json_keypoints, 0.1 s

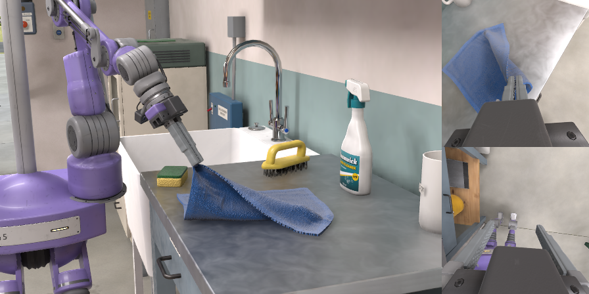R 393 -97 1108, 0 0 -100, 0 -100 0, 80. L 367 337 1016, 44 39 -81, 55 -83 -10, 2. Camera 1512 -8 1324, -92 32 -23, 34 94 -2
{"right": {"points": [392.7, -97.2, 1227.5, 392.7, -47.2, 1107.5, 392.7, -147.2, 1107.5]}, "left": {"points": [314.7, 289.8, 1113.2, 373.2, 327.4, 1014.8, 360.9, 345.8, 1017.0]}}

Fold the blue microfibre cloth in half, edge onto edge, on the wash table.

{"right": {"points": [392.4, -97.2, 1227.6, 392.5, -47.2, 1107.6, 392.5, -147.2, 1107.6]}, "left": {"points": [278.7, 286.9, 1084.8, 341.8, 331.2, 992.2, 328.5, 346.2, 992.5]}}
